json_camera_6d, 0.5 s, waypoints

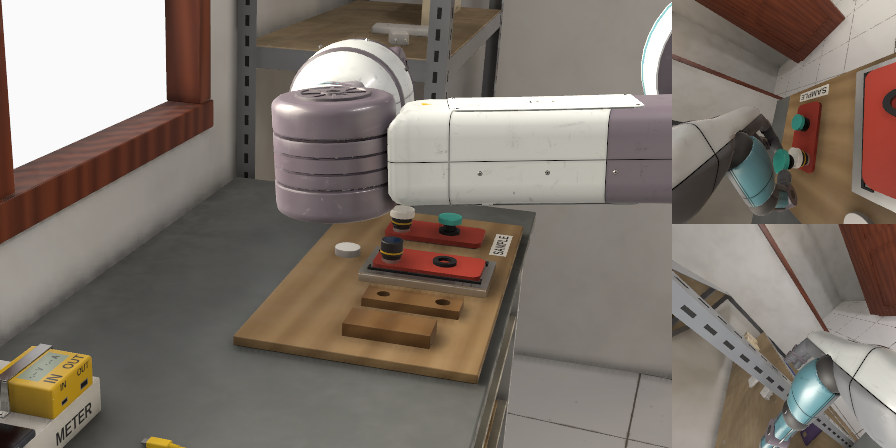R 194 -429 1644, -59 12 80, 79 -7 60, 119, tips 21 -14 152, 30 130 154, 6 130 155. L 92 -48 1528, -31 68 67, -84 14 -53, 18, tips 24 -32 133, 25 -84 135, 9 -56 78. Camera 535, 4 -95 -32
{"right": {"position": [0.194, -0.429, 1.644], "rotation": [-0.129, -0.990, 0.050, 0.793, -0.073, 0.604], "gripper": 0.119, "thumb": [0.021, -0.014, 0.152], "index": [0.030, 0.130, 0.154], "middle": [0.006, 0.130, 0.155]}, "left": {"position": [0.092, -0.048, 1.528], "rotation": [0.455, 0.722, -0.521, -0.835, 0.143, -0.531], "gripper": 0.018, "thumb": [0.024, -0.032, 0.133], "index": [0.025, -0.084, 0.135], "middle": [0.009, -0.056, 0.078]}}

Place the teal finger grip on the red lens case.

{"right": {"position": [0.194, -0.429, 1.645], "rotation": [-0.129, -0.990, 0.050, 0.795, -0.073, 0.602], "gripper": 0.119, "thumb": [0.021, -0.014, 0.152], "index": [0.030, 0.130, 0.154], "middle": [0.006, 0.130, 0.155]}, "left": {"position": [0.140, 0.006, 1.413], "rotation": [0.455, 0.713, -0.533, -0.838, 0.141, -0.527], "gripper": 0.002, "thumb": [0.024, -0.037, 0.131], "index": [0.027, -0.077, 0.133], "middle": [0.009, -0.056, 0.079]}}
